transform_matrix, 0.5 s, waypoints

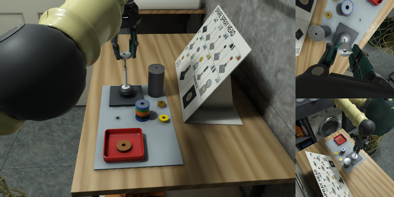R 642 242 190, 0 1 -100, -98 -19 0, 39. Camera 644 -502 540, 8 80 -59, 100 -9 2
matrix: 0.192 -0.981 -0.001 0.642 -0.981 -0.192 0.010 0.242 -0.010 -0.001 -1.000 0.190; gripper: 0.039

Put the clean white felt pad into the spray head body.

matrix: 0.191 -0.982 -0.002 0.643 -0.981 -0.191 0.009 0.242 -0.009 0.000 -1.000 0.154; gripper: 0.035
